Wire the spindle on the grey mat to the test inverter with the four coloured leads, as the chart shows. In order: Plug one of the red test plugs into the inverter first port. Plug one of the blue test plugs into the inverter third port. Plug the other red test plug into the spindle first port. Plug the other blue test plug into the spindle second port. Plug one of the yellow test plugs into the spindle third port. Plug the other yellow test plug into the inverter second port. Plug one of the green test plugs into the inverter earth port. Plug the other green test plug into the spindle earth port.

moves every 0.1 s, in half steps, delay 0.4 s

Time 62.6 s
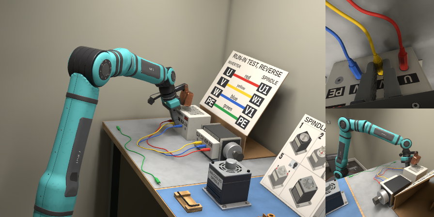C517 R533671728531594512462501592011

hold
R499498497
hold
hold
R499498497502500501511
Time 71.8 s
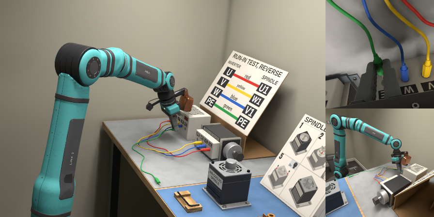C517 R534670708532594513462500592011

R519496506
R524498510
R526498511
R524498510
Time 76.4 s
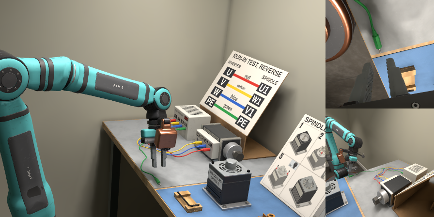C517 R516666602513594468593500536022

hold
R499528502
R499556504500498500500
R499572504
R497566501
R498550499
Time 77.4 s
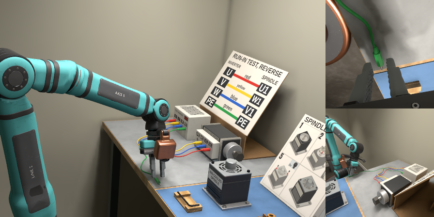C517 R516678603513594468593500537022

hold
R498498499500500500478
hold
hold
hold
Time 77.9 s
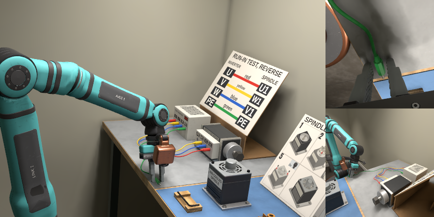C517 R515681603513594468593500537022

R500490500
R500474500
R502450505500496500500
R504422517500486500500
R511416541500470500500
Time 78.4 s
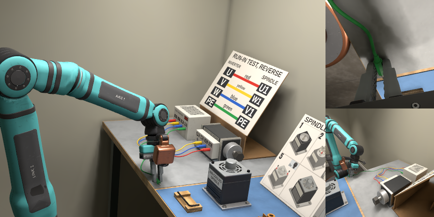C517 R515681603513594468593500537011

R521430572500454500500
R529454596500442500500
R533472610500436500500
R532482614500432500500
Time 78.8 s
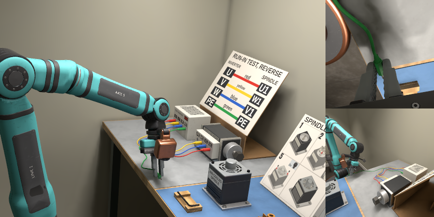C517 R516674604513594468592500539011

R532488615503432500500
R533494617503432500500
R534496617503432500500
R532498618502432499500
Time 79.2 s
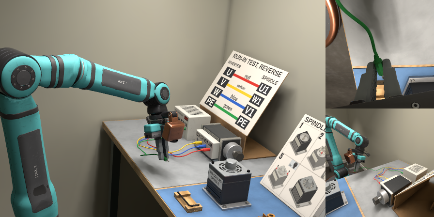C517 R521664618522594473576501565011

R532498618502432499500
R531500618502432499500
R531502618502432500500
R534510616502432500500
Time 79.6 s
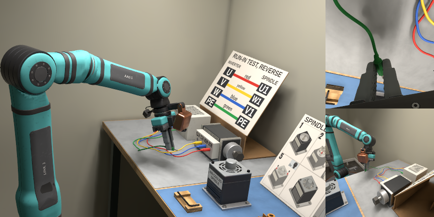C517 R526663639531594484543501590011

R538522611502432500500
R536534591502440500500
R530538560502452500500
R527530532502468499500
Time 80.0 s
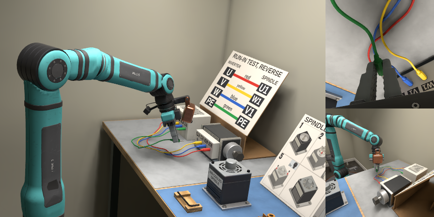C517 R533663662534594499499501600011

R526518515
R522506509502494501500
R515500506
hold
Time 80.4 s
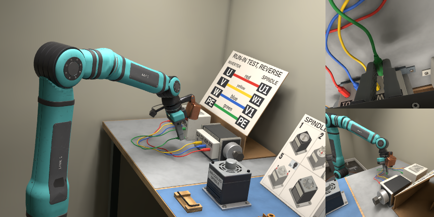C517 R538668676532594510468501595011

hold
hold
hold
hold
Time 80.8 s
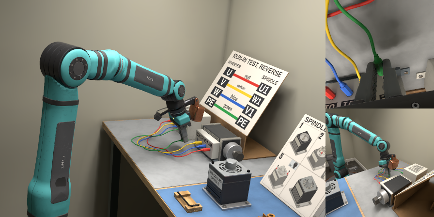C517 R542671679531594513461500592011

hold
R500496496
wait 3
R514498504
R528498512
R533500514
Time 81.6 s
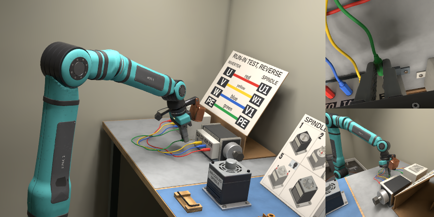C517 R543671679531594513461500592011

R527498509
R519496506501500498500
R517496505
R518498508
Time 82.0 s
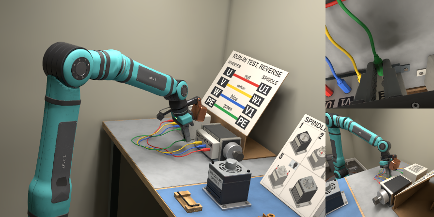C517 R545671680531594513461500592011

R521498507
R523498508
R525498508
R521498507
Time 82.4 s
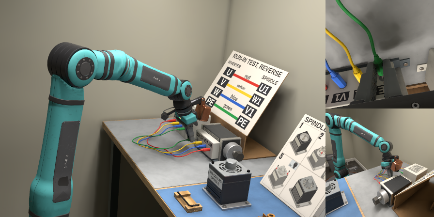C517 R550671682532594513461500592011

hold
hold
R504498502
R496498498
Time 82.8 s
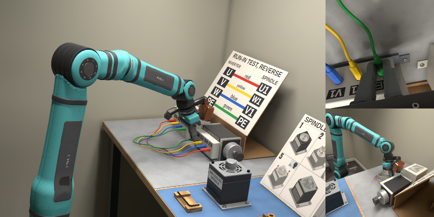C517 R552671683531594513461500592011

hold
R497498497
hold
hold
R499498497500500500511
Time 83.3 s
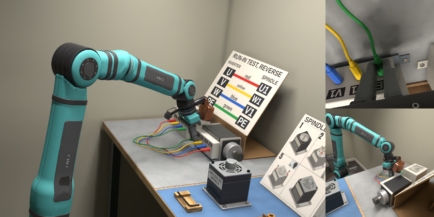C517 R552671683531594513461500592011

hold
hold
hold
R495488496
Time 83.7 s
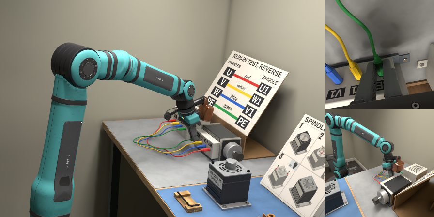C517 R552671683532594513461500592011

R490472493
R482444490
R473412486
R464390482
R460378483501500498500
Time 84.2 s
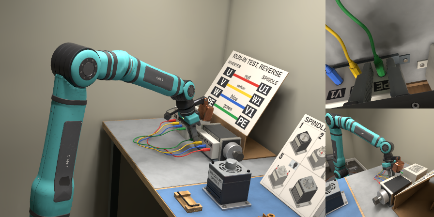C517 R552671683532594513461500592022

R452380479
R443386475502500496500
R427406467
R408434460
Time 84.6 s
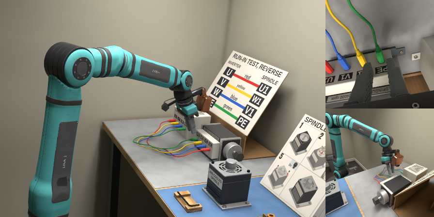C517 R548658681532594513461500592022

R406462460501500498500
R422482464
R448494475
R473498486
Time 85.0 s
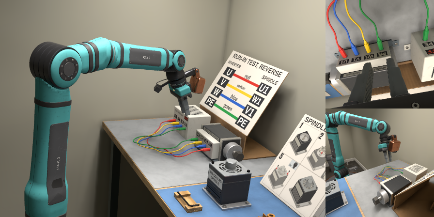C517 R538639677533593514461500592022

hold
hold
hold
hold
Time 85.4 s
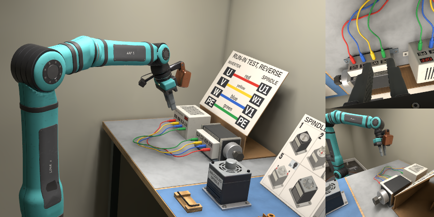C517 R524634671535593514461500592022

hold
hold
hold
hold
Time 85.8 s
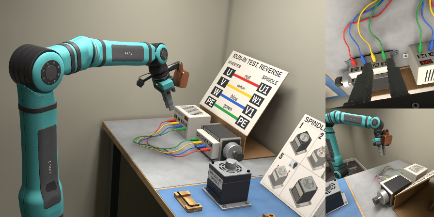C517 R523634671534593514461500592022

hold
hold
hold
hold
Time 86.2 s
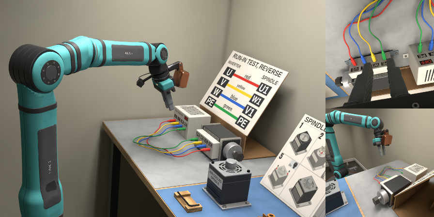C517 R523634671534593514461500592022

done
